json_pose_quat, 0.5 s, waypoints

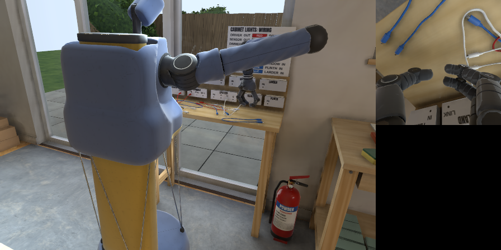R 600 -453 910, 9 -10 -99, 52 85 -4, 22, tips 0 -23 159, 15 22 160, -15 21 160. Camera -963 -661 1377, 86 34 -37, 38 -93 1
{"arm": {"position": [0.600, -0.453, 0.910], "rotation": [0.057, 0.269, 0.961, -0.037], "gripper": 0.022, "thumb": [0.000, -0.023, 0.159], "index": [0.015, 0.022, 0.160], "middle": [-0.015, 0.021, 0.160]}}

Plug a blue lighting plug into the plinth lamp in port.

{"arm": {"position": [0.507, -0.507, 0.887], "rotation": [0.019, 0.498, 0.864, -0.070], "thumb": [0.000, -0.023, 0.158]}}
